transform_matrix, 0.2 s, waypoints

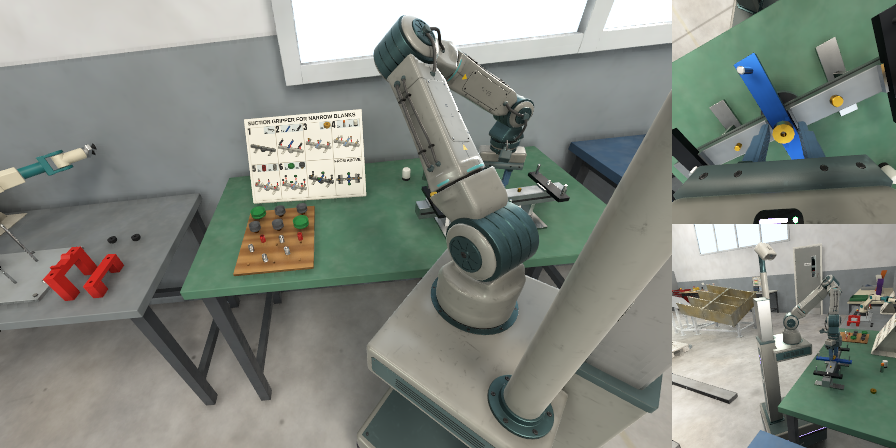R 175 -397 918, 0 0 -100, 91 42 0, 40. Base. Camera -33 451 1451, 56 -54 -63, -75 -66 -9
matrix: -0.418 0.909 0.002 0.175 0.909 0.418 -0.003 -0.397 -0.004 0.000 -1.000 0.918; gripper: 0.040
base: 0.000 0.000 0.000

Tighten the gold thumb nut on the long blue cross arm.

matrix: -0.763 0.647 0.003 0.175 0.647 0.763 -0.002 -0.398 -0.003 0.000 -1.000 0.919
